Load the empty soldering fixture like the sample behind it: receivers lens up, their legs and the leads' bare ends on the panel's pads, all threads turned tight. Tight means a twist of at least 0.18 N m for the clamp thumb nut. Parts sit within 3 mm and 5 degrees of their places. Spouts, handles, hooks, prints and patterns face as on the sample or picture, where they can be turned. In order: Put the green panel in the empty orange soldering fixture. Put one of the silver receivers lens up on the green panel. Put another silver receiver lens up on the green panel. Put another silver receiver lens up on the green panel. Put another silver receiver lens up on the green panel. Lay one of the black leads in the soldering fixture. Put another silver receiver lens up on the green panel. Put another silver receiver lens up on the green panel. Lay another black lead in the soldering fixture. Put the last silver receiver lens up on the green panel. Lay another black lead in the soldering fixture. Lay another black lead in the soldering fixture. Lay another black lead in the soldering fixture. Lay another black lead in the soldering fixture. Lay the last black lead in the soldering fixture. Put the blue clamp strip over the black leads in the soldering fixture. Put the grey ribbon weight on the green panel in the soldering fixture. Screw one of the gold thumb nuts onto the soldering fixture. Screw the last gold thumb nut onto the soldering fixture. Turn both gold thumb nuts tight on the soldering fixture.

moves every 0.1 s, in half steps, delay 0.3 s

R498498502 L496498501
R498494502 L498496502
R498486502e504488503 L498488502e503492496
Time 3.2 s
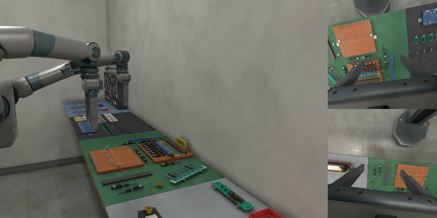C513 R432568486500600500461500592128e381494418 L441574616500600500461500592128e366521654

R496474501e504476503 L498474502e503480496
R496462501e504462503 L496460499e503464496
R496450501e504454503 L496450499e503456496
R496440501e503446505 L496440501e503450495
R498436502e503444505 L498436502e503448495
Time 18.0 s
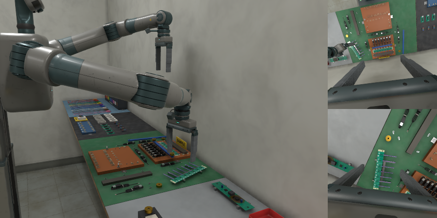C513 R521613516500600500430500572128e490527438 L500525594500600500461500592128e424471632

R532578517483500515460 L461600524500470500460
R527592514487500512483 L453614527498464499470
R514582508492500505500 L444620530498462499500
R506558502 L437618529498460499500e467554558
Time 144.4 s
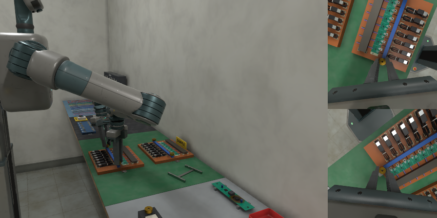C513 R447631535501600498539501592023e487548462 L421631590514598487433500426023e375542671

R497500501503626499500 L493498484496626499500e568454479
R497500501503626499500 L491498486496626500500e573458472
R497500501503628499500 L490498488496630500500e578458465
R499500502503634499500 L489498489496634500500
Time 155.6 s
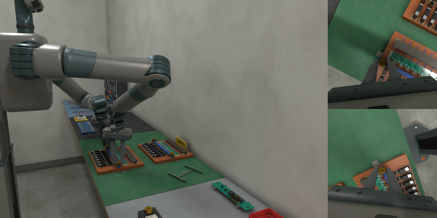C513 R447632535500600501400500495031e493513485 L422631592506598519595500470031e373579648

R499500497500492500500 L498498499501492498500
hold
L499498497500500500500
R498498499
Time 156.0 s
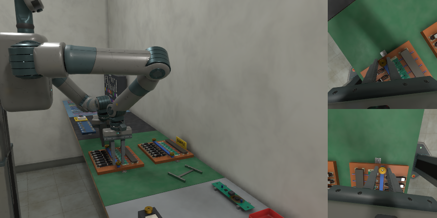C513 R447632535500600500406500465031e492509489 L421631592500598521600500500031e375580647

hold
hold
R498498499500514500469 L498498499500514500469e511480515
R498498499500534500500e507536466 L501498498500534500500e519462529
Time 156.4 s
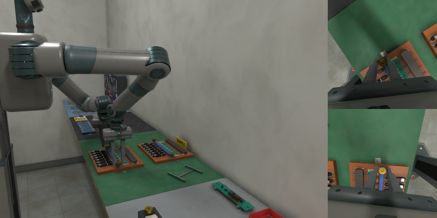C513 R447632535500600500407500464031e492509489 L421631591500598521600500501031e375580647

R498498499500568500500e510560442 L503498499500568500500
R499498497500598500500 L505498498500598500500e510440547
R499498497500622500500 L506498496500622500500
R498498499500632500500 L507500494500634500500
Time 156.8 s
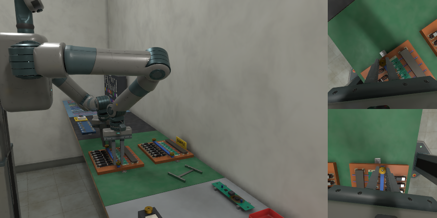C513 R447632535500600500404500471023e492511487 L421631591501598521600500493023e377577649

R498498499500630500500 L505498493500630500500
R498498499500622500500 L503498493500622500500
R498498499500618500500 L503498493500620500500
R496498499500624500500e491550467 L502500490500626500500
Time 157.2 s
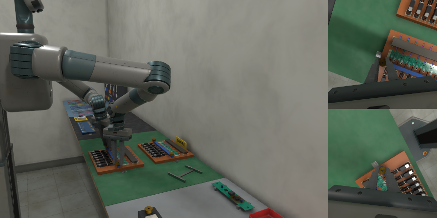C513 R447632535500600500412500547023e493526475 L422631591515598514566500425023e376564659

R496498499501630498500 L500500489500630500500
R496498499501630498500 L498500489500630500500e502426535
R496498499502628501500 L497500490500628500500e511426528
R496498500502626501500 L495500490500626500500e523430519
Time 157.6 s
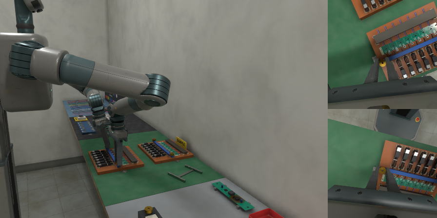C513 R447632535500600499468501595023e491535469 L423631590521598500496500400023e373552667

R497498501502626501500 L495500492500626500500e532434512
R497498501502624501500 L493500491500626500500e544438504
R497498501502624501500 L492500493500626500500e555440496
R497498501503624499500 L491500495499626502500
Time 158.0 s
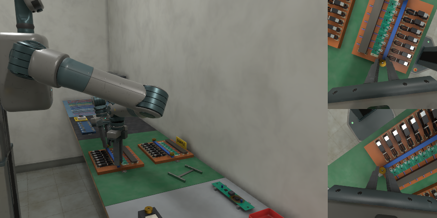C513 R447632535500600499536501593023e489542465 L422631589516598487433500425023e375543671

R497498501503626499500 L491500495499626502500
R497498501501626498500 L491498496500624500500
R497498501501624498500e482536487 L490498498500624500500e577460467
R497498501501622498500 L492498499500622500500e579462462
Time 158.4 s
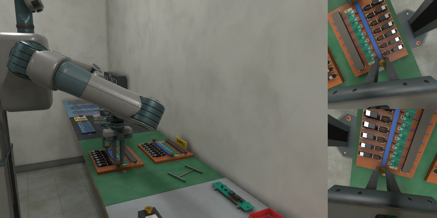C513 R447632535500600499591501542023e485551461 L421631588502598479400500493023e383532671

R499498502501626498500 L491498501500628500500e581462456
R499498502501634498500 L493498502500634500500
R499498502501640498500e465552486 L494498504500642500500
R499498502501642498500 L496498505500644500500e567486449
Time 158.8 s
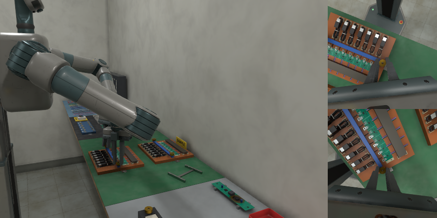C513 R447632535499600499594500467023e481559458 L420631589487598484423500564023e395524666

R499498502501638498500 L496498505500640500500e548506458
R499498502501632498500 L498498506502632501500e540512464
R500498500501608498500e474534496 L499498504502608501500
R500498500501578498500 L499498502502578501500
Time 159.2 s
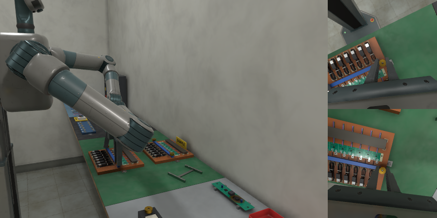C513 R447632535499600500539500408023e475568455 L419631590479598499496500600023e409519657

R500498500501544498500 L498498499502546501500
R500498500501520498510 L498498499500520500510
R500498500501498498508 L496498499500496500508
R500498500501482498500 L497498497500474500500
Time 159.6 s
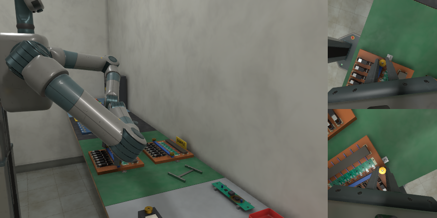C513 R447632535499600500471500404023e470575454 L420631591484598513561500579023e415520652

R498500499500458500500 L497500497500442500500
R496500499500436500500e528466506 L496500494500410500500
R498498499500412500500 L497500492500382500500
R498498499500394500500 L495498492500366500500e438528545
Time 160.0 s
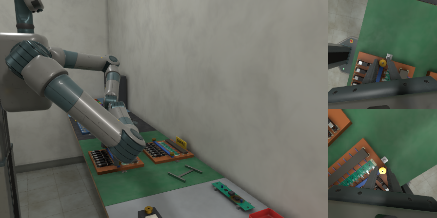C513 R447632535500600501467501406031e469576454 L420631591484598513563500578031e415520652

R498498499500384500500 L498498493500360500500e431528546
R498498499500380500500 L501498492500358500500
R498498499500380500500 L504498491500358500500
R498498499500382500500 L503498493500360500500
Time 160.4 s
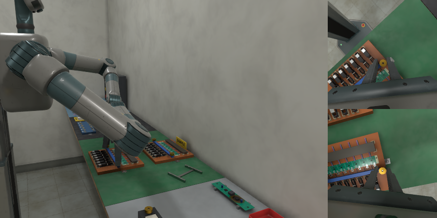C513 R447632535500600500515500401031e475569455 L419631590479598501504500600031e406524658

R498498499500386500500 L505500493500364500500e424532535
R499498497500390500500 L504500495500368500500e429532528
R499498497500392500500 L506498496500372500500
R499498497499394502500e523452518 L505498498501374498500
